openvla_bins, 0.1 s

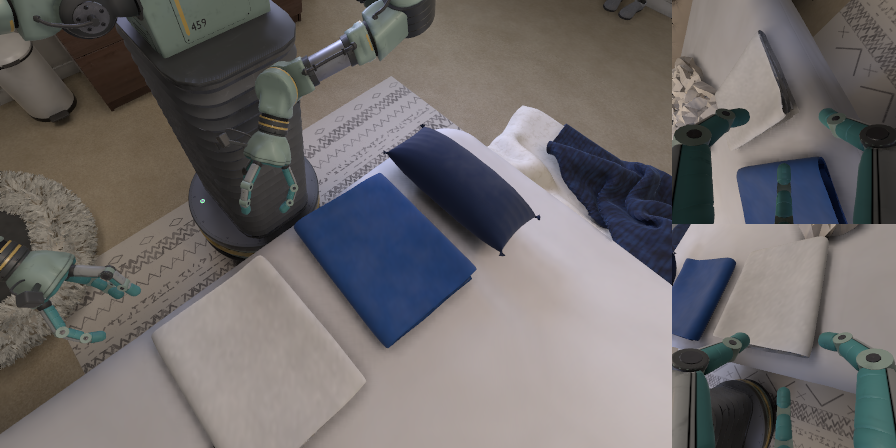R -392 144 601, 64 54 55, -76 58 30, 88, tips 0 -52 147, 45 26 147, -45 26 147. L -165 -46 729, -24 92 32, -66 -39 64, 88, tips 0 52 147, 45 -26 146, -45 -26 146. Camera 778, 4 -46 -89

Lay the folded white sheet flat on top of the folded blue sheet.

124 130 137 135 124 127 158 128 128 128 128 128 128 128 128 128 121 135 133 130 133 124 158 128 128 128 128 128 128 128 128 128
